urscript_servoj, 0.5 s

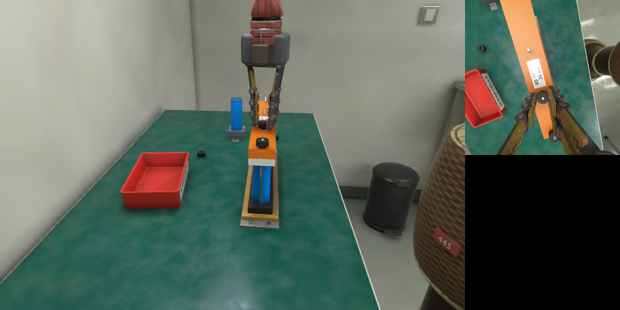R joints 28 11 29 94 0 46 -85, 512 -256 199, -1 0 -100, -84 54 0, 23. Torso joints 289. Base. Camera 725 379 444, -19 -87 -45, -98 22 -1
servoj([0.4883, 0.1892, 0.5034, 1.6459, -0.0064, 0.8045, -1.4889])
rq_move(211)
set_torso([0.289])
set_base([0.000, 0.000, 0.0000])

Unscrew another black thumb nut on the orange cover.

servoj([0.4875, 0.1856, 0.5055, 1.6475, -0.0055, 0.8016, -2.5997])
rq_move(228)
